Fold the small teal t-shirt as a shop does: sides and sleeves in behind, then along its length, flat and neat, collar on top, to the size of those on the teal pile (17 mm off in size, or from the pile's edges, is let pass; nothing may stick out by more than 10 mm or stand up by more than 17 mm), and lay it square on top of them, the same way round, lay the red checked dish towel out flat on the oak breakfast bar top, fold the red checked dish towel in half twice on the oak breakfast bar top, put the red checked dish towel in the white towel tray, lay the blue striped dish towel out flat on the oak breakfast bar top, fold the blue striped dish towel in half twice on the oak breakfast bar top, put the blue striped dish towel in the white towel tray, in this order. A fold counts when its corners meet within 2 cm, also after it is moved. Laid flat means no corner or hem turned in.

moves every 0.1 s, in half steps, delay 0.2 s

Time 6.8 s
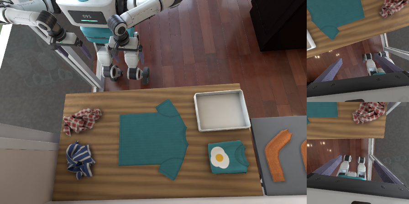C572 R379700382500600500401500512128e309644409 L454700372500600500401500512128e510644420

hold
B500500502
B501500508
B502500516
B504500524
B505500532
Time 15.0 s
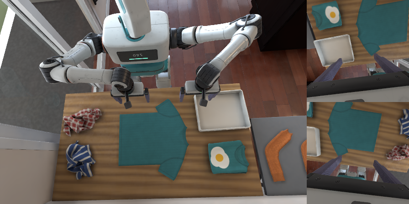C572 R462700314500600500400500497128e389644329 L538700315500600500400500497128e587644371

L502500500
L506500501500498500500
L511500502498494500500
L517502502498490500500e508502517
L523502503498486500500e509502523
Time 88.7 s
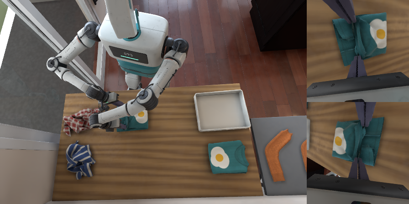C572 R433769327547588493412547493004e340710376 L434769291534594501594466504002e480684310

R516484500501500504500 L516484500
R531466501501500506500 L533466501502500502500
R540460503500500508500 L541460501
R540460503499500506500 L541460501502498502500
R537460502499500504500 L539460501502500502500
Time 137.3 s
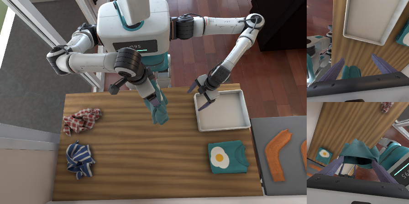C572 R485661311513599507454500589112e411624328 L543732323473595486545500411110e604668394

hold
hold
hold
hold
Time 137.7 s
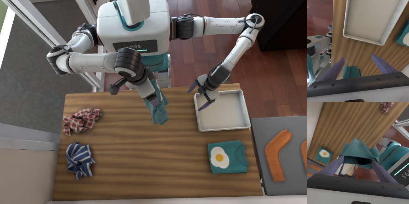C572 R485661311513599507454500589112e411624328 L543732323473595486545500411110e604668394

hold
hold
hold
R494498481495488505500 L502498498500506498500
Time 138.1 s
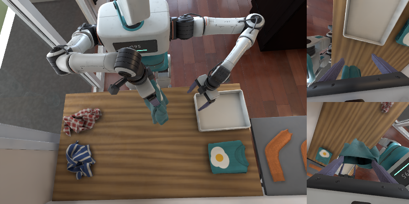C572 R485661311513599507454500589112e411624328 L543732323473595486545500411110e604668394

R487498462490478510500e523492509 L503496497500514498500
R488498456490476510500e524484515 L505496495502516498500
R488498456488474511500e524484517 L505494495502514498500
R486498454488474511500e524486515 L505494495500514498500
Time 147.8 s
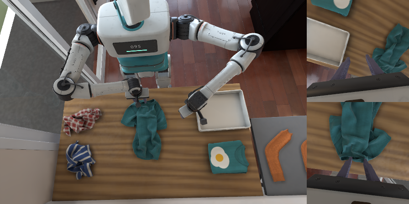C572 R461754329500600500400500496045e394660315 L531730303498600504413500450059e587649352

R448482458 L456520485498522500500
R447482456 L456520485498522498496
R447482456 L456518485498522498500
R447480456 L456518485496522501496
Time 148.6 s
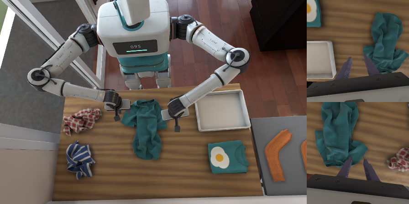C572 R437746310500600500400500496045e368655325 L511739297500600501402500483045e572650337

R462486467 L467514489498516498500
R485494487
R498498498
L502500500500500502500
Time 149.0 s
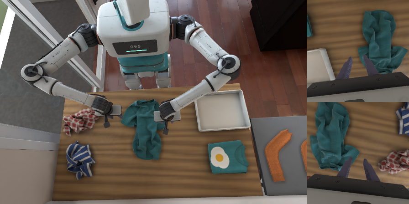C572 R428742302501600500400501496045e361654330 L503742294501600500400501496045e565653331

L500500500
R500500500500500500497 L500500500500500500497
R506512509500508500500 L496512511500494500500
R515530523500520500495 L488530527500486500495
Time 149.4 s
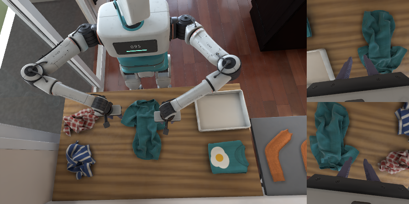C572 R428742302500600500400500496045e361654330 L503742294500600500400500496045e565653331

R522544534500528500500 L484542536500482500500e490506494
R522546536500532500497 L482544537500482500497
R522544534500532500500e519512485 L482544537500482500500
R522544534500530500500 L482544539500482500500
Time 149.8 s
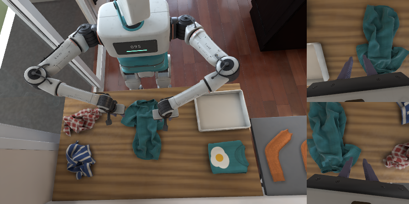C572 R431749308500600500401500512037e363656328 L501749300500600500401500486037e564654330

R524544536500530500500 L482544539500482500500
R522544536500530498495 L482544537500480500495
R522544534500530498500 L482546537500480500500
R522544534500530500500 L480544537500482502500
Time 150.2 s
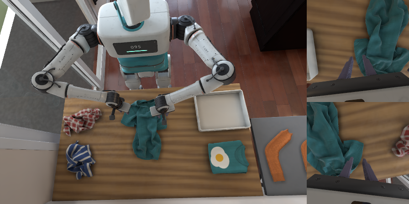C572 R436759315500600500406500535032e368660324 L497759309500600500404500472032e561658328

R516538525500522500500 L486538528500486502500
R507528511500510500500 L494528512500494500500
R500522502 L500522502
R500522500 L500522500
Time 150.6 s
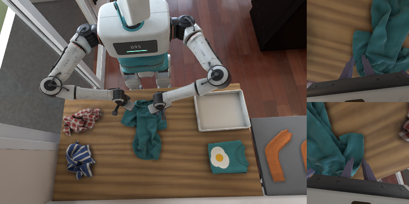C572 R440768321500600500415500552032e373667321 L493768315500600500408500460032e558663326

R500522498 L500524500
R500522500500500500493 L500522500500500500494
R502516500 L500516500
R502508498500500500490 L498506498500500500490
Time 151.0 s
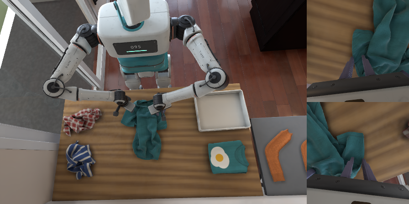C572 R440774322500600500415500552032e374671321 L493774315500600500408500461032e556667325

R503504497 L498504498500500500490
R502504498500500500490 L498504498500500500490
R502504498 L498504498
R502504500500500500496 L498504498500500500493
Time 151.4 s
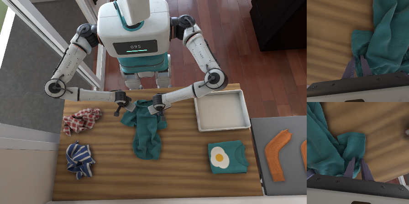C572 R441774321500600500415500552013e375671321 L493774315500600500408500461014e556668325

R503504497 L495504497
R503504497502500500495 L498504498502500500495
R503504497 L498504498
L495504497500500500500
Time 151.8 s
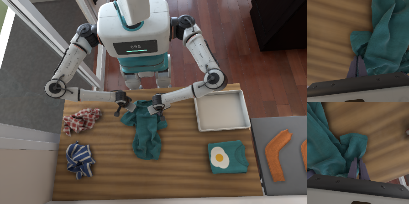C572 R442774321500600499415500552003e375671320 L492774315500600500408500461003e555668325

R502504498
hold
hold
R500500498500502500500 L502500500500498500500
R498484492500508500500 L505484497500490500500
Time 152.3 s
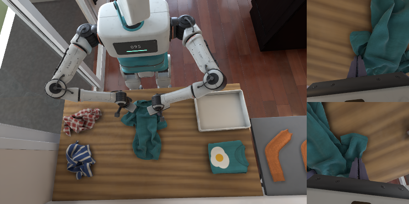C572 R442774320500600500415500552003e375671320 L491774315500600500408500460003e555668324

R496466482500516500500 L512466491500480500500e514476507
R496456480500518500500 L514456489500474500500e516468509
R494454481500518500500 L514454491500474500500
R493456479500520500500 L514456491502474500500
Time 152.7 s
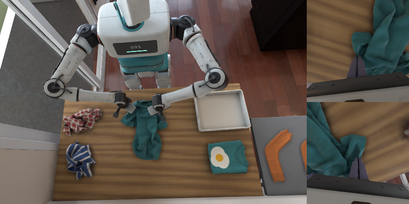C572 R441769318500600500420500559003e373668321 L493769313500600500413500451003e557663326

R495456479500520500500 L514456491502474500500
R493456479500518502500 L514456491500474500500
R493456479500518502500e493468506 L514456491500474500500
R495456479500520500500 L514456491500472500500
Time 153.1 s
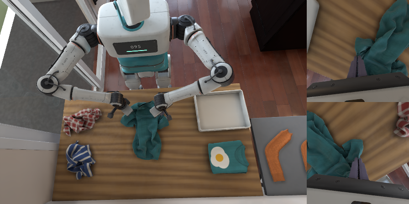C572 R440759313500600500429500570003e371663323 L496759311500600500424500435003e562658329

R495454479500520500500 L514454489500474498500
R494446475496518499500 L510446481498478498500
R497438468494516499500 L510438473494480501500
R499434467494514499500 L510434471492480502500e512462518
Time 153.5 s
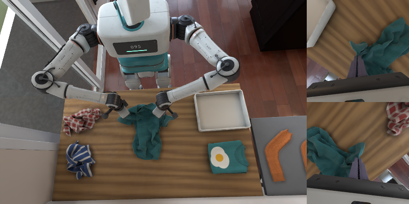C572 R439749309500600500440500580003e369657325 L499749309500600500439500421003e565653332

R497434466494514499500 L510434471492480502500
R495434466491514498500 L510434469492482500500
R497434466491516498500 L510434469494482499500
R498434466492516500500 L510434471494480501500
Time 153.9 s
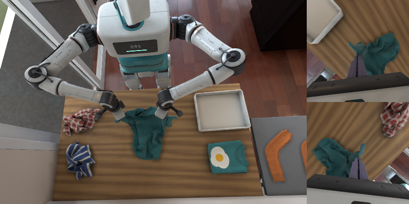C572 R438734301501600494449506586003e367650327 L501734302499600494451494413003e568645336

R498434466494514499500 L510434471492482502500
R498434466494514499500 L510434471492482502500
R497432466491516498500e505466511 L508432470492480502500e497468515
R497434468491516498500 L510434469492480500500
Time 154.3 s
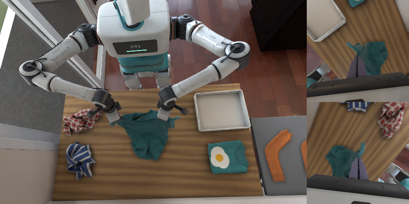C572 R437721295501599489458510590003e367645329 L503721296499599489463490408003e569641338

R497434468491514498500 L510434471492482500500
R499438467489510498500 L506438470490488500500
R501442469487506499500 L504442470488494501500
R501442469487504499500 L504442470486496501500
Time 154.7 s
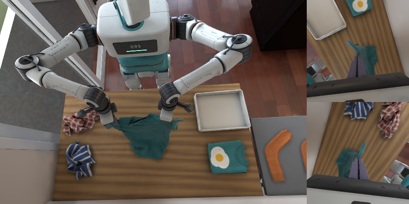C572 R437704286501598482470518594003e368638331 L505704289501598482478483404003e568633341

R499442469485504499500 L501442469486496501500
R500442471485504499500 L501444469485496499500
R502442471485502497500 L502442471485496499500e490476510
R501442469485502497500 L502442471486496501500e492476512
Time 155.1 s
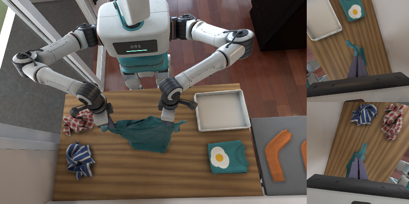C572 R437691280501596472474527592003e369633333 L506691282501596473481473406003e567629343

R499444469485504499500 L502442471486496501500e492480510
R501442469485504499500 L503442469484496500500e492482508
R502442471487504499500 L503442469484496500500e492484508
R502442471487504497500 L502444471486496501500e489484507
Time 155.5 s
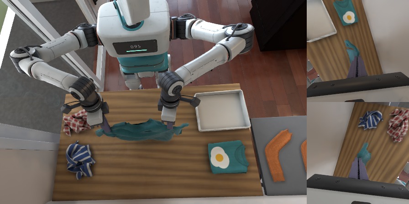C572 R437678273502592462476537590003e371629334 L506678276501593462484463408003e565625345

R500448471487504497500 L502448473488498501500e489484505
R500468482489502498500 L500468482492498500500
R501490494 L501488494
R500500500 L500498500498500500500
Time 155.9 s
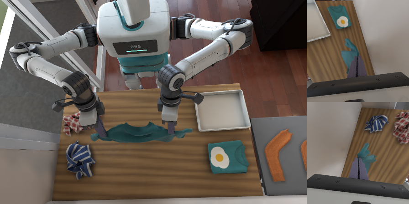C572 R437666267502588453479546586003e373626335 L506667270502589454486454412003e563622346

hold
hold
hold
hold
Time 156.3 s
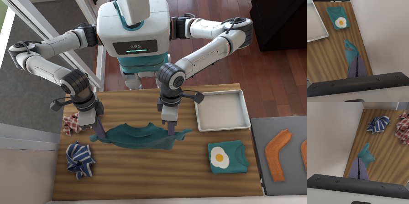C572 R437666267502588452479547586003e373626335 L506666269502588453486453413003e563622347

hold
hold
hold
hold
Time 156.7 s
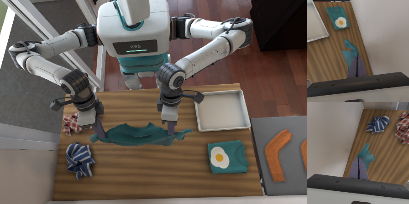C572 R437666267502588452479547586003e373626335 L506666269502588453486454413003e563622347

hold
hold
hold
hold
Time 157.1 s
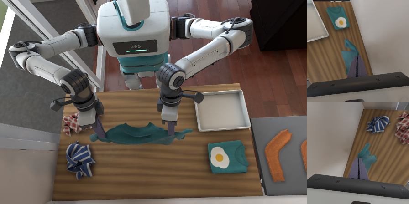C572 R437666267502588452479547586003e373626335 L506666269502588453486454413003e563622347

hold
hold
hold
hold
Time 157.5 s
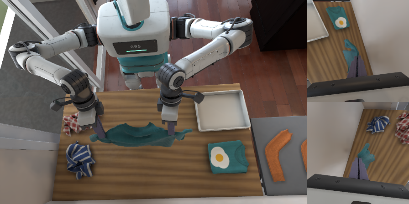C572 R437666267502588452479547586003e373626335 L506666269502588453486454413003e563622347

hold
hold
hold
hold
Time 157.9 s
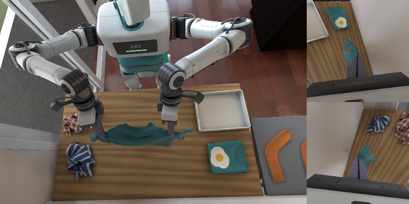C572 R437666267502588452479547586003e373626335 L506666269502588453486454413003e563622347

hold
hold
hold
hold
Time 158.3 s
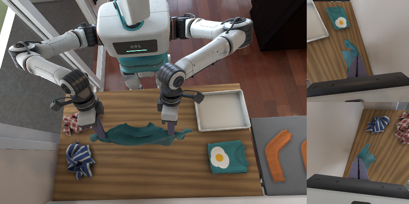C572 R437666267502588452479547586003e373626335 L506666269502588453486454413003e563622347

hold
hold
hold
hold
